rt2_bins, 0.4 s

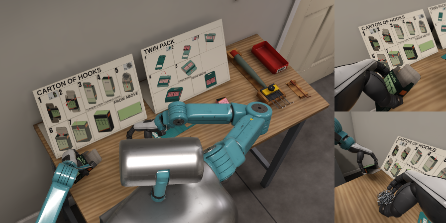R 365 -194 158, -19 43 -88, 96 25 -9, 46, tips 15 16 124, 21 77 126, 4 76 125. L 453 -6 103, -6 -43 -90, -99 14 0, 59, tips 15 -9 124, 21 -83 125, 4 -83 125. Base. Camera -318 417 1567, 42 -45 -79, -65 -76 9

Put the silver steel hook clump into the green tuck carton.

0 153 180 167 90 114 93 173 128 128 128 128 128 128 128 128 128 118 139 143 83 134 126 138 128 128 128 128 128 128 128 128 128 128 128 128
